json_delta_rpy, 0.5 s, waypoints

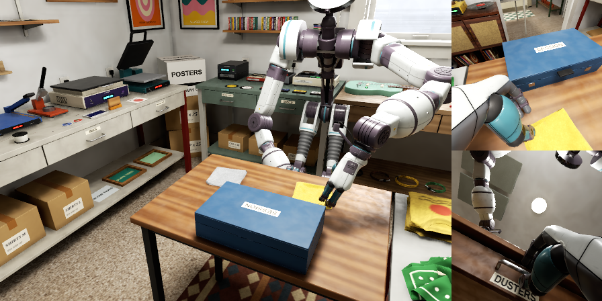R 614 -10 727, 98 10 20, -20 0 98, 22, tips 21 37 153, 30 79 155, 6 79 155. L 878 185 875, -30 -37 -88, -95 0 32, 27, tips 21 -34 153, 30 -82 154, 5 -81 155. Base. Camera 1824 294 1456, -80 -42 -42, -45 89 -2

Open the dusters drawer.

{"right": {"position": {"x": 11.7, "y": 0.0, "z": 0.8}, "grip": 0.19, "thumb": {"thumb_x": 0.2, "thumb_y": -0.6, "thumb_z": -0.2}, "index": {"index_x": 0.0, "index_y": 0.1, "index_z": -0.2}, "middle": {"middle_x": 0.0, "middle_y": -0.1, "middle_z": -0.3}}, "left": {"position": {"x": -0.4, "y": 0.1, "z": 0.0}, "rotation": {"roll": 0.0, "pitch": 0.4, "yaw": -0.3}, "thumb": {"thumb_x": 0.0, "thumb_y": -0.1, "thumb_z": 0.0}, "index": {"index_x": 0.0, "index_y": 0.1, "index_z": 0.0}, "middle": {"middle_x": 0.0, "middle_y": -0.1, "middle_z": -0.7}}, "base": {"forward": 0.3, "left": 0.0, "turn_left": 0.0}}
